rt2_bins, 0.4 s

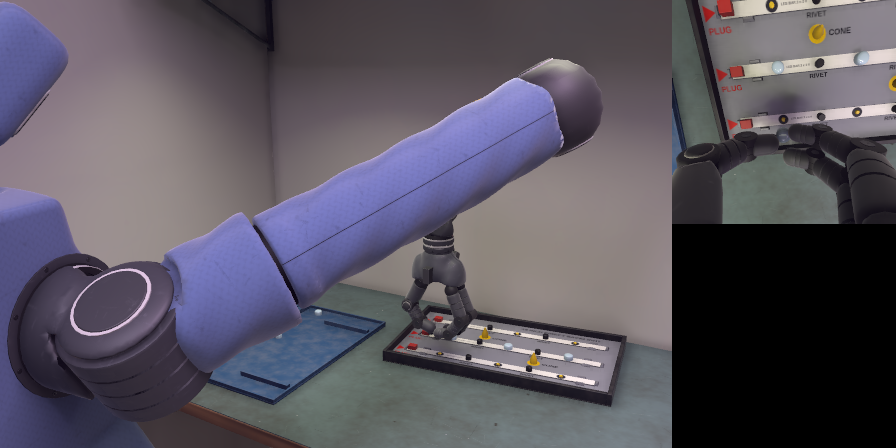R 798 -329 62, 0 0 -100, -19 -98 0, 7, tips 0 -17 159, 15 14 161, -15 10 159. Base. Camera -411 -719 635, 86 44 -26, 44 -90 -3

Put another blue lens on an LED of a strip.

0 129 57 122 128 129 154 255 128 128 128 128 128 128 128 128 128 128 128 128
